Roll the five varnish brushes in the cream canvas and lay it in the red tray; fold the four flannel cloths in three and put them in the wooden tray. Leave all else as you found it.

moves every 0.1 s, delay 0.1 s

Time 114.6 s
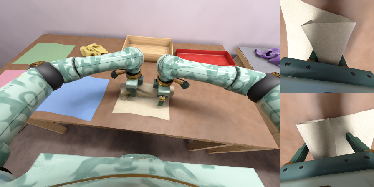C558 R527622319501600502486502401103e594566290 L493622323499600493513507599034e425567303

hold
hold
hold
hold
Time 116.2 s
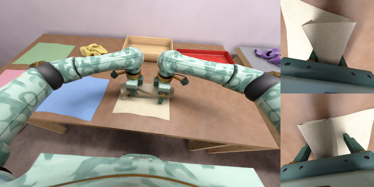C558 R527623319499600493486493401088e592566291 L494622323499600493513507599034e425567303

R500499500500500500497
hold
R500500499500500500497
hold
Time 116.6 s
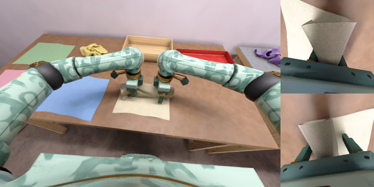C558 R527623319499600493486493401079e592565291 L494622323499600493513507599034e425567303

R500499499500500500497
R500499500
R500499500500500500497
hold
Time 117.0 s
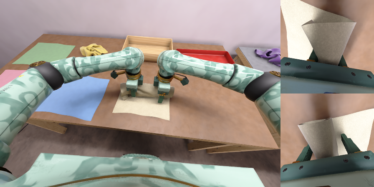C558 R527623319499600493486493401073e592565291 L494622323499600493513507599034e425567303

R499500499500500500497
hold
R500500499500500500497
hold
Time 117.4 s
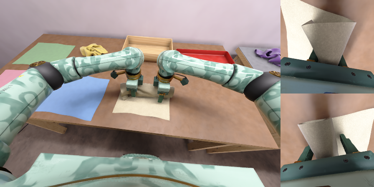C558 R526623319499600493486493401067e592566291 L494622323499600493513507599034e425567303

R500499500501500500497
hold
R500499500500500500497
hold
